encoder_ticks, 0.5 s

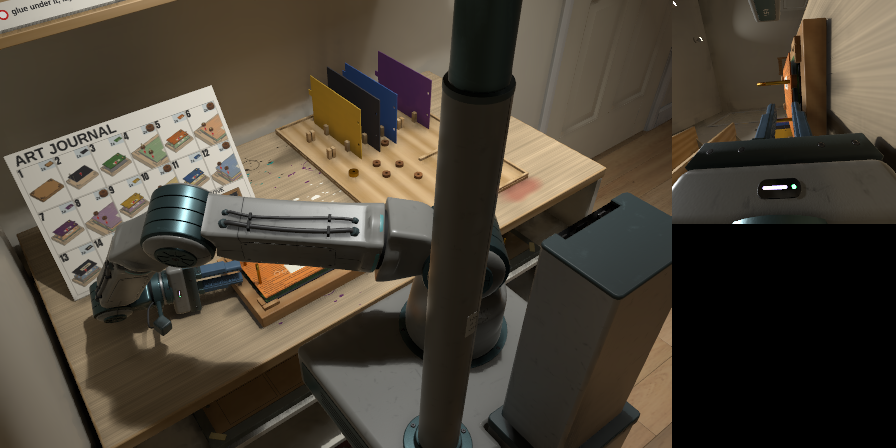R joints -55 77 -20 72 -22 109 60, 432 202 59, -27 -96 -7, 0 7 -100, 21. Torso joints 555. Base. Camera -352 448 863, 64 -39 -66, -56 -83 -5
1417,2924,1825,2864,1801,3286,2727,21,555,0,0,2048

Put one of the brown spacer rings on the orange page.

1417,2890,1827,2886,1802,3283,2715,21,555,0,0,2048
